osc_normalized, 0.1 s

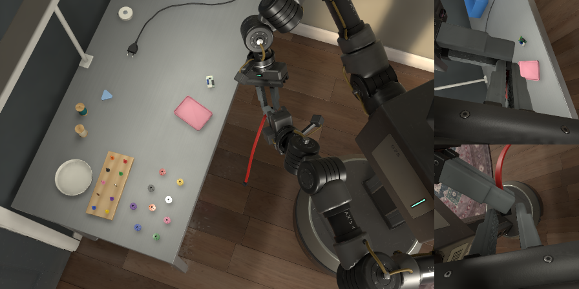R 364 -320 304, 5 57 -82, 65 -64 -40, 24. L 379 -303 304, -7 -82 -57, 5 57 -82, 5. Camera 691 89 1472, -12 -30 -95, -90 44 -2

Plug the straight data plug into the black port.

[0.000, 0.000, 0.000, 0.000, 0.000, 0.000, 0.57, 0.000, 0.000, 0.000, 0.000, 0.000, 0.000, 0.99]
